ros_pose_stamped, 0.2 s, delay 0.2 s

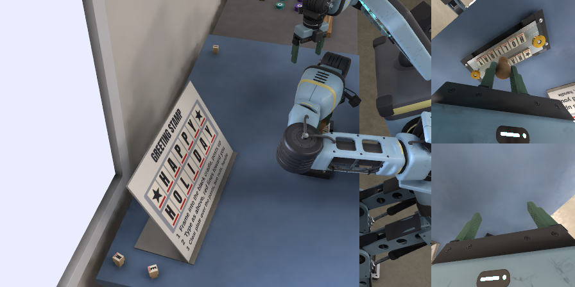R 404 -296 132, 0 1 -100, -73 -69 -1, 100. L 330 36 108, 0 0 -100, 68 73 0, 30. Base. Camera 441 1144 1033, 14 -71 -69, -98 -21 2
right_pose: {position: {x: 0.4042, y: -0.2959, z: 0.1321}, orientation: {x: -0.918, y: 0.396, z: 0.002, w: 0.004}}
right_gripper: {position: 0.0998}
left_pose: {position: {x: 0.3303, y: 0.0362, z: 0.1079}, orientation: {x: -0.367, y: -0.930, z: 0.000, w: 0.001}}
left_gripper: {position: 0.0302}
base: {forward: 0.0000, left: 0.0000, turn_left: 0.000}

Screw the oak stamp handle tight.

right_pose: {position: {x: 0.4043, y: -0.2962, z: 0.1319}, orientation: {x: -0.918, y: 0.396, z: 0.002, w: 0.004}}
left_pose: {position: {x: 0.3303, y: 0.0362, z: 0.1089}, orientation: {x: -0.369, y: -0.929, z: 0.000, w: 0.000}}
left_gripper: {position: 0.0422}
base: {forward: 0.0000, left: -0.0002, turn_left: 0.000}
